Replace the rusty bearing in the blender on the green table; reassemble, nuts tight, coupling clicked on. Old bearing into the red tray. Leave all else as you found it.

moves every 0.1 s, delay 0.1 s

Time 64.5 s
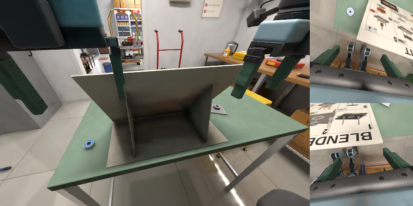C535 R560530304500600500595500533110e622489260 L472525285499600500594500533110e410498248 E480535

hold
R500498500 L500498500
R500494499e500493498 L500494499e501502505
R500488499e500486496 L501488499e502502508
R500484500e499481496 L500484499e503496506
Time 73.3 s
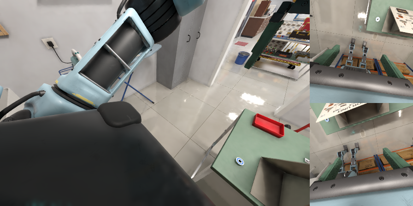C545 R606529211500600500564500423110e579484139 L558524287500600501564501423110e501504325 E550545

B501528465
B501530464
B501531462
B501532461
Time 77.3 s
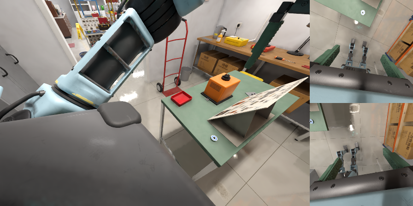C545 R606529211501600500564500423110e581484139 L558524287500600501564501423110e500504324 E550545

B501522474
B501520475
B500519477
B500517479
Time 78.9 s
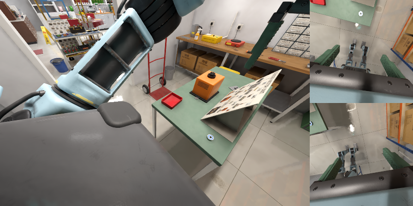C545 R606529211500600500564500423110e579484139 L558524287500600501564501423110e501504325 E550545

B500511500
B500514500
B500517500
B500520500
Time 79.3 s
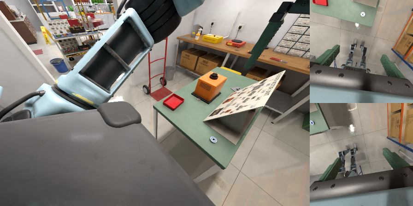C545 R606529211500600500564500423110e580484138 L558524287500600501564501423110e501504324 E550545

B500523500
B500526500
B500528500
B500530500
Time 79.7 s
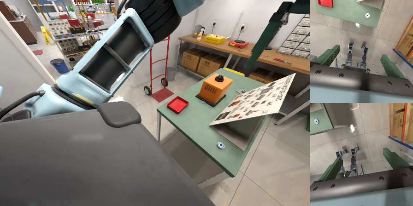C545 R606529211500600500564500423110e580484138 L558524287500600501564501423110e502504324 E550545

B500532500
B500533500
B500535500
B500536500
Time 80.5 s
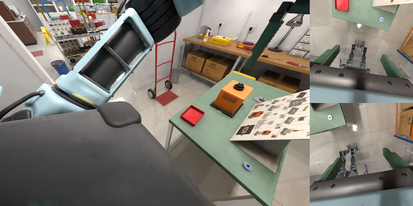C545 R606529211501600500564500423110e580484138 L558524287500600501564501423110e502504323 E550545

B500539500
B500538500
B500537500
B500536500
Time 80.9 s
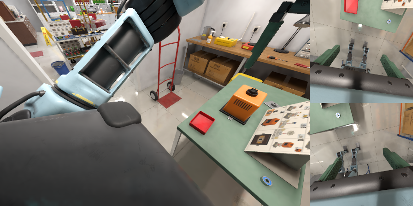C545 R606529211501600500564500423110e580484137 L558524287500600501564501423110e502504323 E550545

B500535500
B500533500
B500532500
B500530500
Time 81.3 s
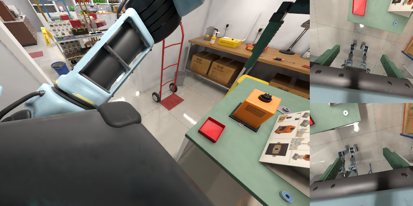C545 R606529211501600500564500423110e580484138 L558524287500600501564501423110e502504323 E550545

B500527500
B500525500
B500522500
B500519500
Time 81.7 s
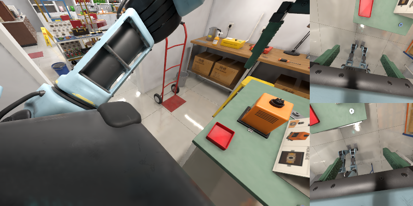C545 R606529211501600500564500423110e580484138 L558524287500600501564501423110e502504324 E550545

B500516500
B500513500
B500510500
B500507500
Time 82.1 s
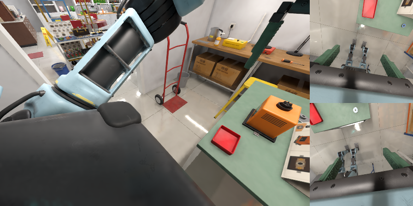C545 R606529211501600500564500423110e580484139 L558524287500600501564501423110e501504324 E550545

B500504500
hold
B500502498
B500504496
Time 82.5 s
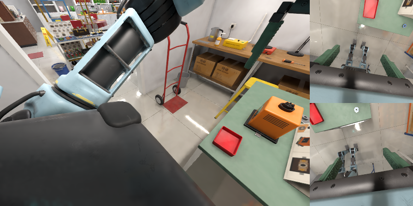C545 R606529211501600500564500423110e579484139 L558524287500600501564501423110e501504325 E550545

B500506493
B500508490
B500510488
B500512486
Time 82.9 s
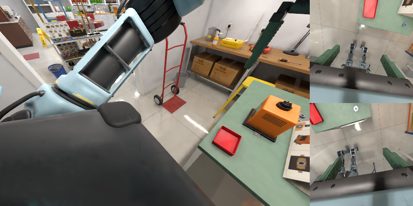C545 R606529211501600500564500423110e580484139 L558524287500600501564501423110e501504324 E550545

B500514484
B500516481
B501518479
B501519477
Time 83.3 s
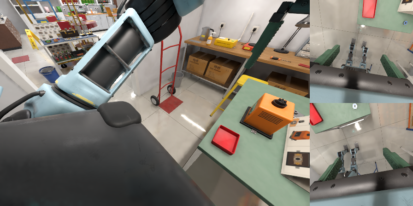C545 R606529211501600500564500423110e580484139 L558524287500600501564501423110e501504324 E550545

B500521475
B500523473
B501524471
B501526469
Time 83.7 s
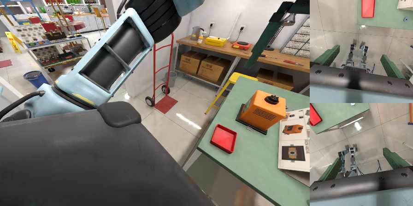C545 R606529211501600500564500423110e581484139 L558524287500600501564501423110e500504324 E550545

B501528467
B501529465
B501530464
B501532463
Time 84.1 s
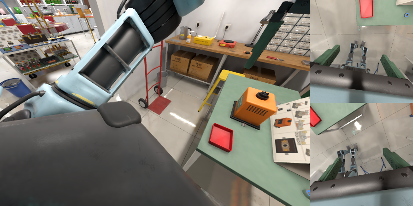C545 R606529211501600500564500423110e581484139 L558524287500600501564501423110e500504324 E550545

B501533461
B501534459
B501535458
B502536457
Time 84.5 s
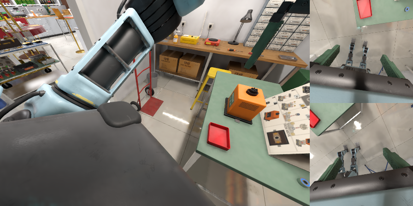C545 R606529211501600500564500423110e582484139 L558524287500600501564501423110e500504324 E550545

B502536456
B502538455
B501538455
B501539454
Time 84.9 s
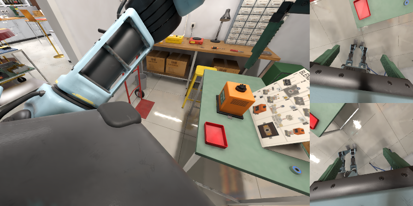C545 R606529211500600500564500423110e582484139 L558524287500600501564501423110e500504323 E550545

B502539453
B502540452
B502540452
B502540453
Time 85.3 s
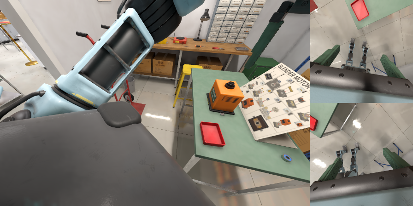C545 R606529211500600500564500423110e582484139 L558524287500600501564501423110e500504323 E550545

B502540452
B501540452
B501540452
B502540453
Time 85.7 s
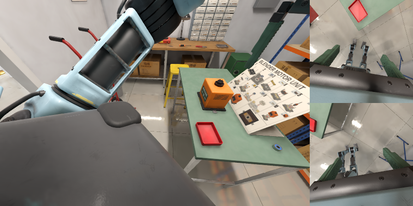C545 R606529211501600500564500423110e582484139 L558524287500600501564501423110e500504323 E550545

B502540453
B502539453
B502538454
B501538455
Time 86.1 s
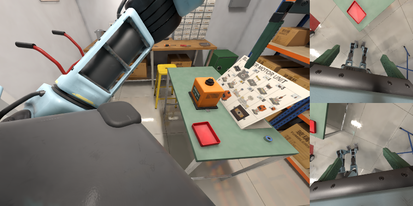C545 R606529211501600500564500423110e582484139 L558524287500600501564501423110e500504323 E550545

B501537456
B502536457
B502535458
B501534459
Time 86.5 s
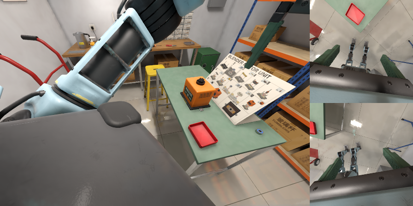C545 R606529211501600500564500423110e582484139 L558524287500600501564501423110e501504324 E550545

B501533460
B501532462
B501530464
B501530465
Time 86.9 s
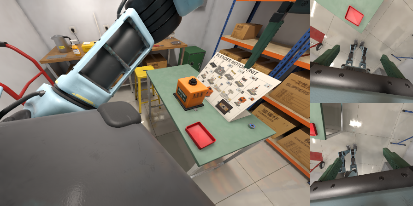C545 R606529211501600500564500423110e581484139 L558524287500600501564501423110e501504324 E550545

B501528467
B501526468
B500525470
B500524472
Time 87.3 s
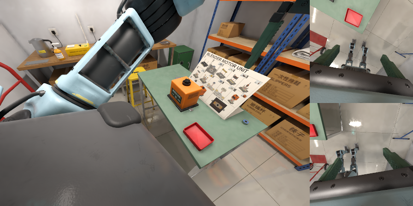C545 R606529211501600500564500423110e581484139 L558524287500600501564501423110e501504324 E550545

B501522474
B501520476
B500518479
B500516480
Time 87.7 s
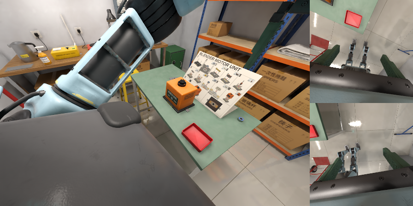C545 R606529211501600500564500423110e580484139 L558524287500600501564501423110e501504324 E550545

B500514482
B500513485
B500511488
B500509490
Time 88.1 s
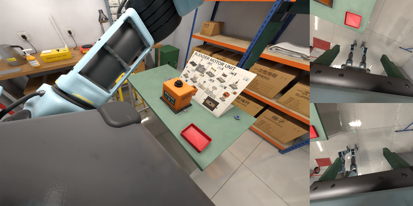C545 R606529211501600500564500423110e580484139 L558524287500600501564501423110e501504324 E550545

B500506492
B500504494
B500503497
hold
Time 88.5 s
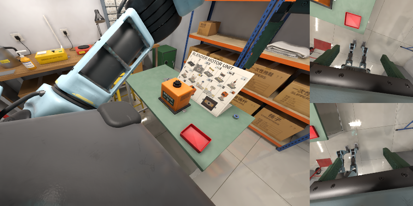C545 R606529211501600500564500423110e579484139 L558524287500600501564501423110e501504325 E550545

B500503500
B500507500
B500512500
B500516500
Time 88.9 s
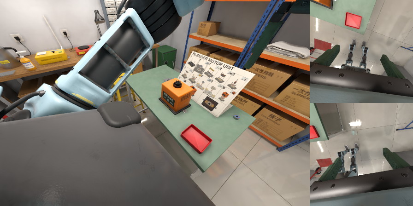C545 R606529211500600500564500423110e579484139 L558524287500600501564501423110e501504325 E550545

B500520500
B500524500
B500527500
B500530500
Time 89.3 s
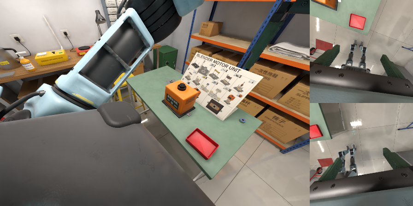C545 R606529211500600500564500423110e580484138 L558524287500600501564501423110e502504324 E550545

B500532500
B500534500
B500535500
B500537500
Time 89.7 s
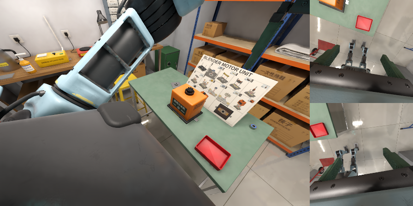C545 R606529211501600500564500423110e580484138 L558524287500600501564501423110e502504323 E550545

B500537500
B500538500
B500537500
B500536500
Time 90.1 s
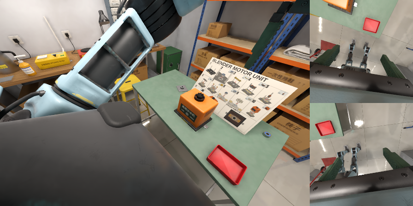C545 R606529211501600500564500423110e581484137 L558524287500600501564501423110e502504323 E550545

B500534501
B500532501
B500530500
B500527500
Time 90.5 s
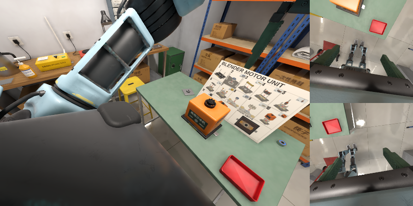C545 R606529211501600500564500423110e580484138 L558524287500600501564501423110e502504323 E550545

B500524500
B500520500
B500516500
B500512500
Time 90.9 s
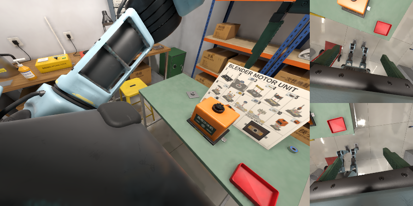C545 R606529211501600500564500423110e580484138 L558524287500600501564501423110e502504324 E550545

B500508500
B500504500
hold
hold
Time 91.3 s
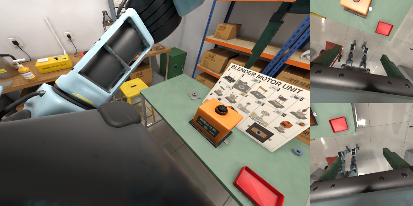C545 R606529211501600500564500423110e579484139 L558524287500600501564501423110e501504325 E550545

hold
hold
hold
E496500
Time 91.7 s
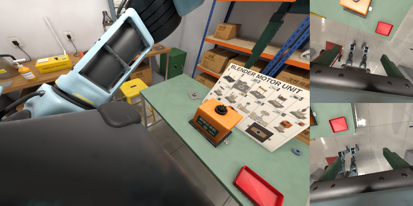C545 R606529211501600500564500423110e579484139 L558524287500600501564501423110e501504325 E550545

E477497
E446493
E413488
E391486
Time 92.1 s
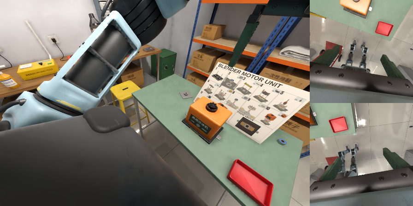C544 R608529225501600500573500432110e590484150 L550525294500600501573501432110e488505324 E542544

E388485
E403487
E434491
hold
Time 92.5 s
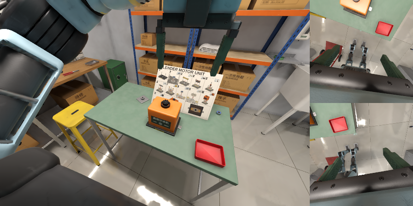C541 R598530272500600500596500471110e616486197 L516526308499600501596501472110e447506308 E516541

hold
hold
hold
hold
hold
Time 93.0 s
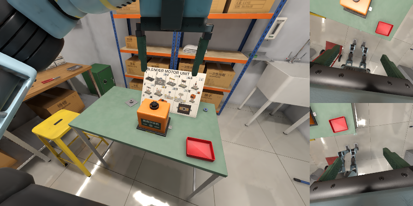C540 R594531280500600500598500479110e618486206 L510526309499600501598501479110e441506303 E512540

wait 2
L501500499499500499500
L503501497498500498500
L505501495497500497500e498500500
L507501493496499495500e497499500
L509500491495499494500e496500500
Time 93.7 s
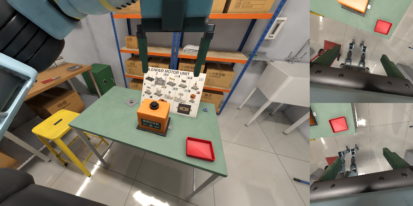C540 R594531280500600500598500479110e618486206 L511526308502600498598498479110e441507303 E512540

L511500489494499493500e496501500
L512499488493499491500e494502501
L513498485491498490500e493501501
L515496483489497489500e493499500
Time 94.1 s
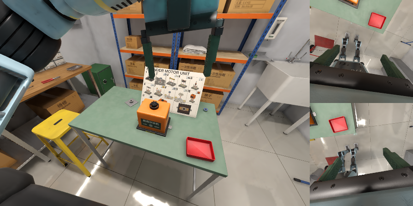C540 R594531280500600500598500479110e618486206 L515526303513599489597485482110e439507303 E512540

L516495482488496489500e493500500
L517492480486496488500e492502501
L517488479484495487500e491502501
L517484478482494487500e490503501
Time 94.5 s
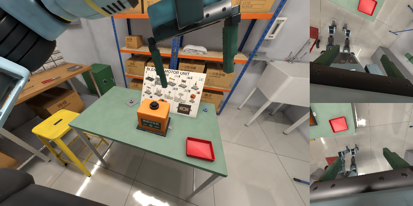C540 R594531280500600500598500479110e618486206 L522524295530591472594467491110e436507304 E512540

L518481478481493487500e490504501
L517477480479492486500e489503501
L517473482477490487500e488504501
L516468484475489487500e488504501
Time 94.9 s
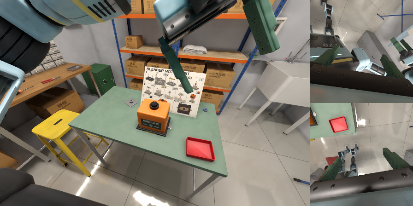C540 R594531280500600500598500479110e618486206 L530516285550572452585450513110e432508304 E512540

L515464488473489487500e488503500
L513462494472488488500e487503500
L511460500470486490500e487503500
L509459506468485491500e487504500
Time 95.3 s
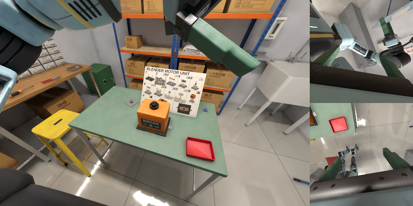C540 R594530280500600500598500479110e618486206 L536501280570539441570448548110e427509304 E512540

L508460515466485491500e487505500
L506462522465485492500e486504499
L504466530464484494500e487504499
L503473537462483495500e488506500
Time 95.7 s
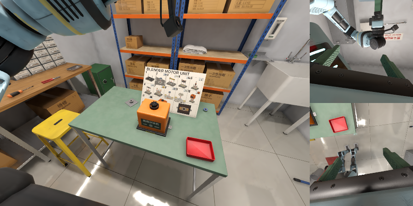C540 R594531280500600500598500479110e618486206 L540483285586501448550475583110e421510303 E512540

L501480543461483497500e487505499
L499489547461483498500e489504499
L497498550461483499500
L495508552459482501500
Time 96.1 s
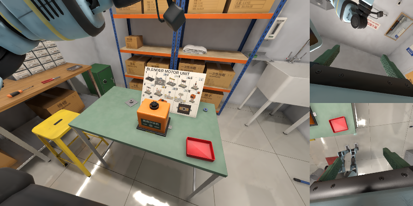C540 R594531280500600500598500479110e618486206 L541473303595475480527527592110e416511303 E512540

L493518551460482502500
L490527549461482503500e492504499
L486536546461482504500e491505499
L483544541461482505500e491505499
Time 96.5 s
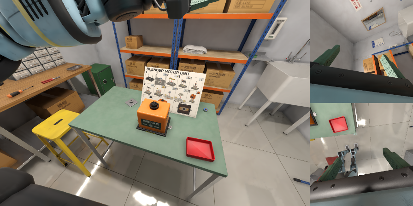C540 R594531280500600500598500479110e618486206 L538480326596479521503578563110e412514303 E512540

L480550533462483506500e491503498
L478556526463483508500e491503498
L475559519465483510500
L472560511466483510500
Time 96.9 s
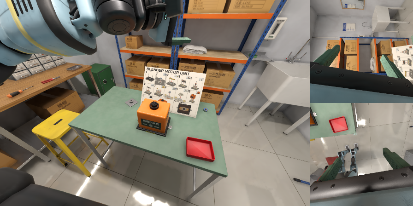C540 R594531280500600500598500479110e618486206 L530502341587510549484598508110e408516302 E512540

L470559502468483511500
L468557496470484512500
L467554489471485513500
L466549484473486513500
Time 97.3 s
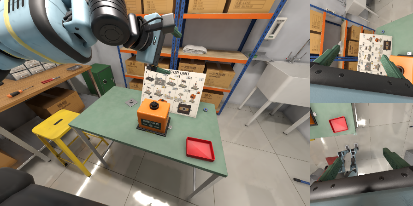C540 R594531280500600500598500479110e618486206 L517528343568550554473585456110e405517301 E512540

L466544480475487514500
L466539477477489514500e496505500
L467534475479490514500e495506500
L468529475481491513500
